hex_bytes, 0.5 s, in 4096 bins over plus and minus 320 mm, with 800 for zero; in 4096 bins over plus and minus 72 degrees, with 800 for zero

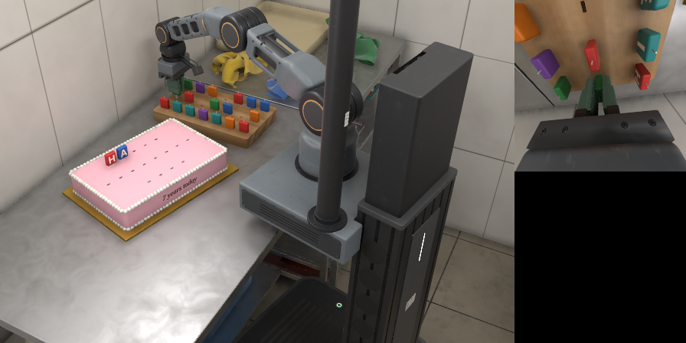R -255 1009 1740, -1 100 1, -48 0 -88, 11. Base. Camera 1082, 0 61 79, 100 0 0

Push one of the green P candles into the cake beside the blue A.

8178386767FB80A855FF9800800800
